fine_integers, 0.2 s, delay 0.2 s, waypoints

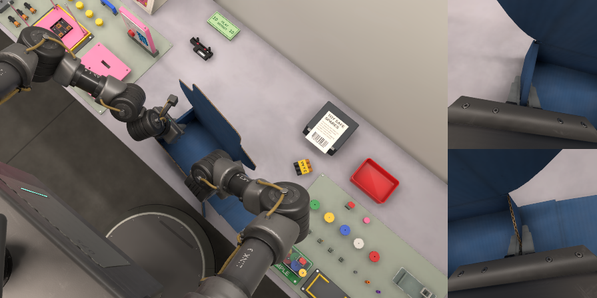R 430 -85 18, 40 -7 -92, -18 -98 0, 2. L 469 134 26, 45 -9 -89, -19 -98 0, 10. Base. Camera 244 -231 1222, 20 17 -97, 62 -79 -1
42988,-8481,1767,30293,-2688,6376,225,46913,13375,2643,29970,-2920,7316,959,0,0,0

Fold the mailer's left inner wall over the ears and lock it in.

42890,-8334,985,30365,-2789,6215,1425,47169,13260,1090,29867,-2744,7693,0,-4,0,1
